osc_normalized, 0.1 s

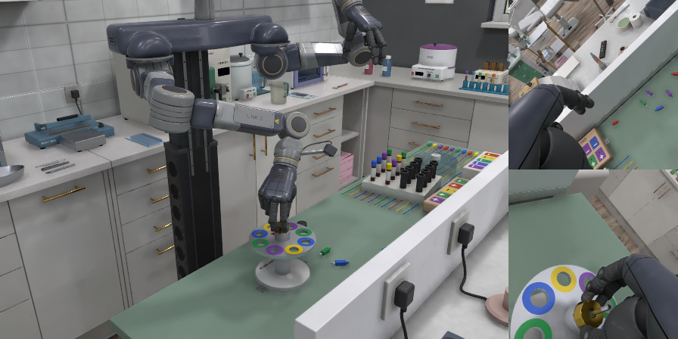R 540 -113 146, 1 -1 -100, 51 -86 1, 22, tips 10 27 123, 25 63 125, 5 66 125, -10 43 56, -22 41 51. L 418 267 484, 0 0 -100, -100 0 0, 96, tips 15 12 123, 23 -106 124, 6 -106 125, -10 -40 67, -21 -39 60. Base. Camera 1278 -729 677, -75 54 -38, 59 80 -2

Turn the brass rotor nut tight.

[0.000, 0.000, 0.000, 0.000, 0.000, 0.000, 0.85, 0.000, 0.000, 0.000, 0.000, 0.000, 0.000, 0.000, 0.000, 0.000, 0.000, 0.000, 0.000, 0.000, 0.000, 0.000, 0.000, 0.000, 0.000, 0.000, 0.000, 0.000, -1.00, 0.000, 0.000, 0.000, 0.000, 0.000, 0.000, 0.000, 0.000, 0.000, 0.000, 0.000, 0.000, 0.000, 0.000, 0.000, 0.000, 0.000, 0.000]
